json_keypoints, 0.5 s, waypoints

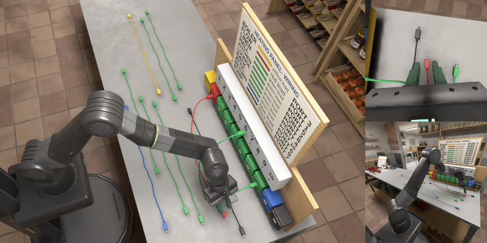R 625 -371 69, 9 -39 -91, -98 -22 0, 26. Base. Camera 377 -622 1178, 18 49 -85, 94 -35 0
{"arm": {"points": [614.5, -323.2, 178.7, 647.4, -365.7, 69.0, 602.6, -375.5, 69.0]}, "base": [0.0, 0.0, 0.000]}

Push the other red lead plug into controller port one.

{"arm": {"points": [618.0, -323.6, 125.8, 648.8, -367.2, 15.8, 603.7, -375.2, 15.9]}, "base": [0.2, 0.0, 0.000]}
